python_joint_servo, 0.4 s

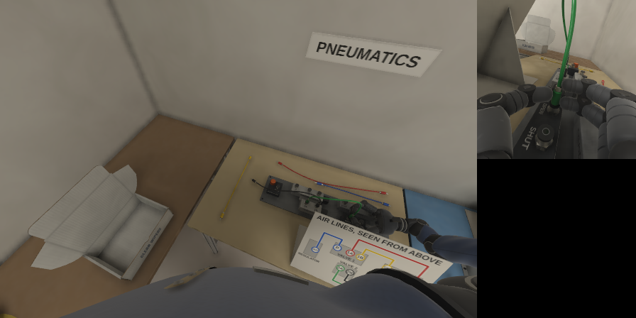R joints 27 74 -97 78 45 73 146, 443 -516 87, 21 98 -7, 97 -20 15, 11, tips 0 -17 157, 15 17 159, -15 16 159. Torso joints 916. Base. Camera 128 -10 924, 60 2 -80, 2 -100 -1
arm.servo_j([0.469, 1.294, -1.689, 1.361, 0.781, 1.278, 2.552])
arm.gripper.move(0.011)
arm.move_thumb(0.000, -0.017, 0.157)
arm.move_index(0.015, 0.017, 0.159)
arm.move_middle(-0.015, 0.016, 0.159)
torso.move(0.916)
base.move(0.000, 0.000, 0.000)

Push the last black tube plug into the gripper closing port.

arm.servo_j([0.468, 1.293, -1.688, 1.360, 0.781, 1.278, 2.553])
arm.gripper.move(0.043)
arm.move_thumb(0.000, -0.034, 0.160)
arm.move_index(0.015, 0.031, 0.160)
arm.move_middle(-0.015, 0.032, 0.160)
